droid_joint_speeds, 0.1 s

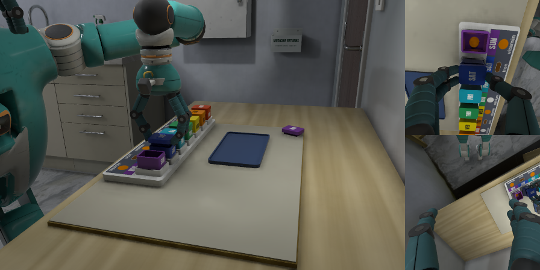R joints 153 54 -77 99 131 -101 -6, 370 -36 307, 0 0 -100, 0 100 0, 126, tips 0 -75 146, 12 74 147, -12 74 147. L joints 91 89 -49 127 -78 95 -90, 405 265 79, 0 0 -100, -89 -46 0, 43, tips 0 30 145, 12 -30 147, -12 -30 147. Torso joints 386. Base. Camera 923 -162 310, -65 69 -33, 73 68 -3

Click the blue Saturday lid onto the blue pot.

[0.00, -0.01, 0.00, -0.01, 0.00, 0.00, 0.00, 0.00, 0.000, 0.000, 0.000, 0.000, 0.000, 0.000, 0.000, 0.000, 0.000, -0.14, 0.02, -0.04, 0.03, -0.13, -0.12, -0.04, 0.78, 0.000, 0.000, 0.000, 0.000, 0.000, 0.000, 0.000, 0.000, 0.000, 0.000, 0.000, 0.000, 0.00]
